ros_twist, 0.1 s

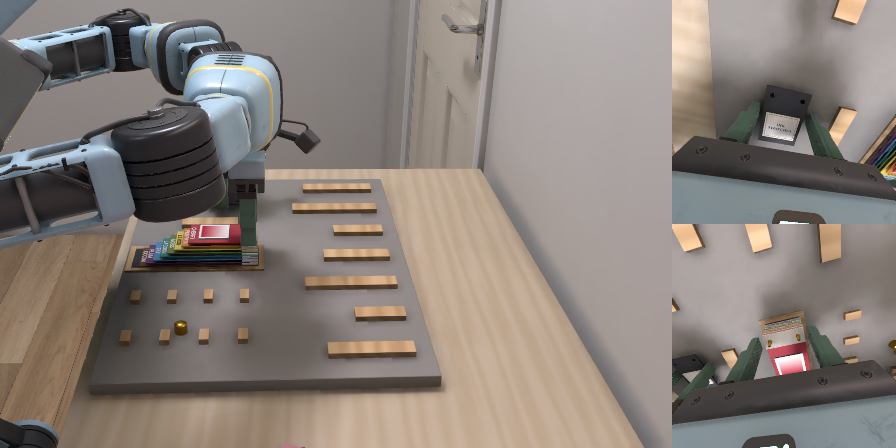R 493 59 871, 0 -1 -100, -5 -100 1, 65. L 455 255 837, 1 0 -100, -4 -100 0, 65. Base. Camera 473 -1041 1410, 12 89 -44, 99 -12 3

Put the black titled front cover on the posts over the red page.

right_twist: {linear: {x: 0.000, y: 0.000, z: 0.000}, angular: {x: 0.00, y: 0.00, z: 0.00}}
right_gripper: {position: 0.065}
left_twist: {linear: {x: 0.000, y: 0.000, z: -0.003}, angular: {x: 0.00, y: 0.00, z: 0.00}}
left_gripper: {position: 0.045}
cmd_vel: {linear: {x: 0.000, y: 0.000}, angular: {z: 0.00}}
